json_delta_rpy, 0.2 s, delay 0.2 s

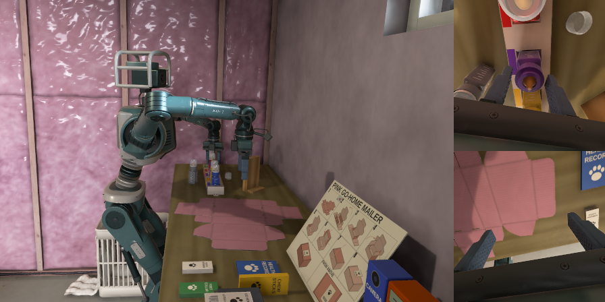R 434 -416 1082, 0 0 -100, 0 -100 0, 110. L 352 320 933, 0 0 -100, 97 -25 0, 50. Base. Camera 283 -1680 1424, 7 98 -21, 100 -6 4

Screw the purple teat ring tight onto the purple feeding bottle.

{"left": {"position": {"x": -0.2, "y": 0.3, "z": -0.2}, "rotation": {"roll": 0.0, "pitch": 0.0, "yaw": 17.6}, "grip": 0.09}}
